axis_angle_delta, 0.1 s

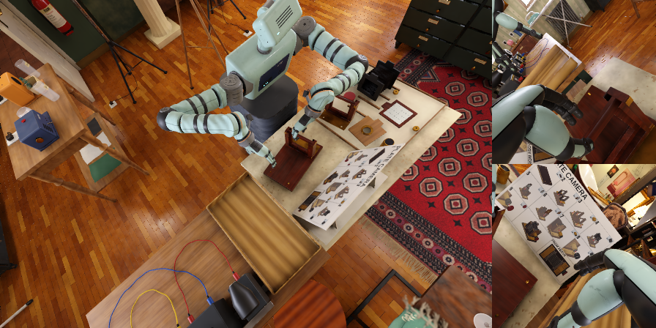R 458 -342 254, 0 0 -100, 99 17 0, 81, tips 13 -10 103, 18 89 104, 3 90 105. L 454 -136 182, -1 0 -100, -1 100 0, 28, tips 13 -19 104, 20 -60 106, 5 -60 105. Base. Camera 802 -523 1037, -43 13 -89, 64 74 -20

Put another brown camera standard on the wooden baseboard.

right position: 0.0 0.0 0.0
left position: 0.0 0.0 0.9; thumb: 0.0 0.0 0.0; index: 0.0 0.1 0.0; middle: -0.1 0.0 0.0
